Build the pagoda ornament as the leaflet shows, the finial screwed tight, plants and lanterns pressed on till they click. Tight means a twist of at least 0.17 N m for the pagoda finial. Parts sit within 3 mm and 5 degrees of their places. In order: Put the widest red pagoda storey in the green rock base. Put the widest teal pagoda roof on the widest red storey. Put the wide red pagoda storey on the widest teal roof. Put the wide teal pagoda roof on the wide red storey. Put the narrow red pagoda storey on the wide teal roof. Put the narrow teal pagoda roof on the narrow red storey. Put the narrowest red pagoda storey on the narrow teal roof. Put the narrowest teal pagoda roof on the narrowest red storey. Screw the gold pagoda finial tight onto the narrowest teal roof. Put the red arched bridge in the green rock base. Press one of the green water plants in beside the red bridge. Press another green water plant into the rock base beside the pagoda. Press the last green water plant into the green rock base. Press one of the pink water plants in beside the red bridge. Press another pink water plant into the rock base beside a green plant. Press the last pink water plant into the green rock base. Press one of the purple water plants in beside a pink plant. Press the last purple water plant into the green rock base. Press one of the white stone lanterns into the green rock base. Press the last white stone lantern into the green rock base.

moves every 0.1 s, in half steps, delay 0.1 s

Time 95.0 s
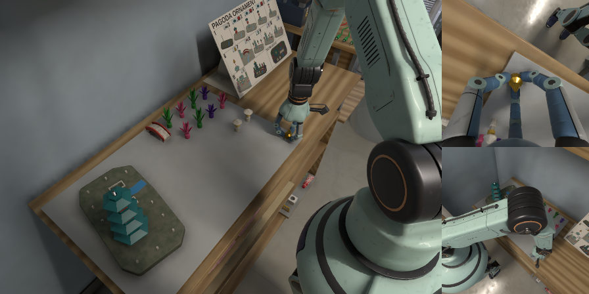C549 R556685423500600500438500421022t500482647i517510647m484510648e557541390

Rt500509495i487493493m513492492
Rt500513493i483490490m517490490
Ri484491491m515491491
Ri485491492
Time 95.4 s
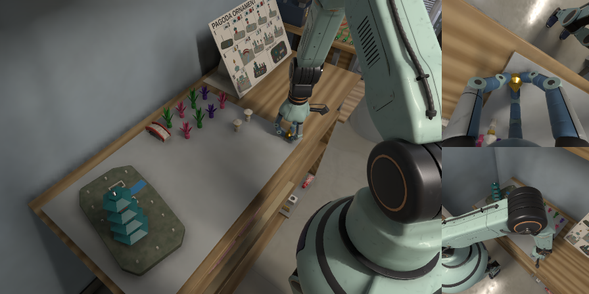C549 R556685423500600500438500421019t500483646i515509646m485509646e557541391

hold
hold
R498474498498496500500
R493444493500492500500
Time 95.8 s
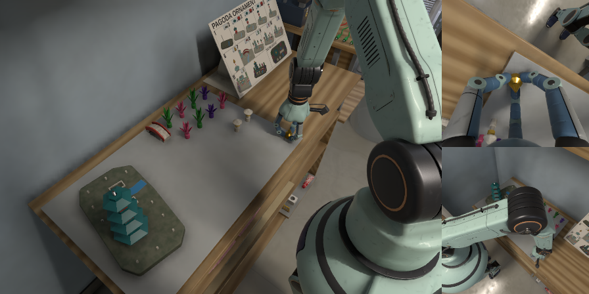C549 R556683423500600499439499421018t500483646i515509646m485509646e557540389

R472426479500486500500
R452420463500478500500
R435424451500472500500
R422430441498466500500
